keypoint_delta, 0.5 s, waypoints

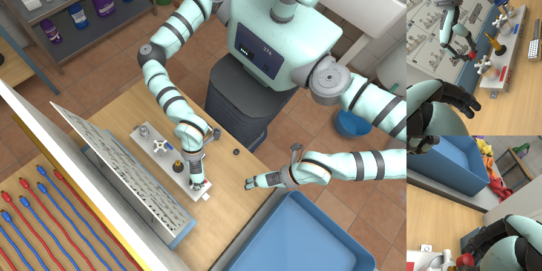R 44 747 156, 0 100 0, 14 0 -99, 10, tips 13 28 104, 20 51 105, 5 49 105. L 236 729 139, 0 100 0, 98 0 21, 45, tips 13 -10 105, 20 -69 105, 5 -68 105. Base. Camera 881, 8 92 38, 100 -9 0

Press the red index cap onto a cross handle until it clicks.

R499502501502501489500501508t500512496i498492497m500494497 L500500499500500501500500502t500500500i500499500m501500500 B500500500
